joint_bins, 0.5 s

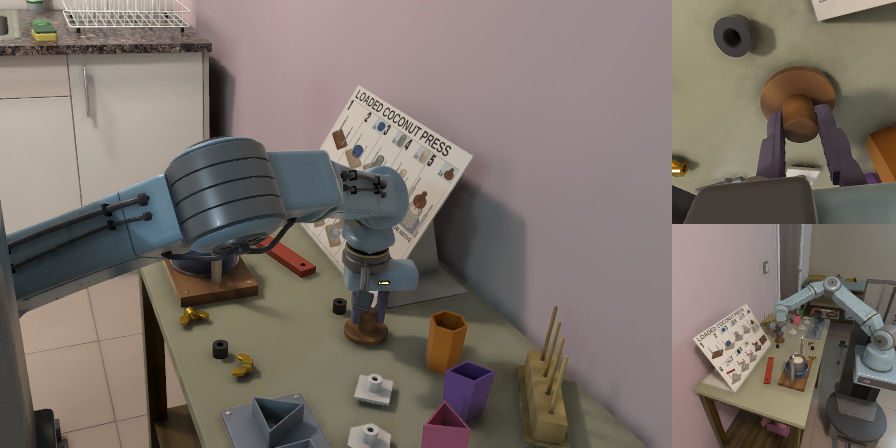R joints -58 -60 -119 87 -77 79 -58, 72 -579 37, 0 0 -100, -25 -97 0, 26. Torso joints 437. Camera -684 -166 612, 81 -39 -44, -39 -92 8

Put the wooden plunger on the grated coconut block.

126 156 145 141 142 145 136 77 128
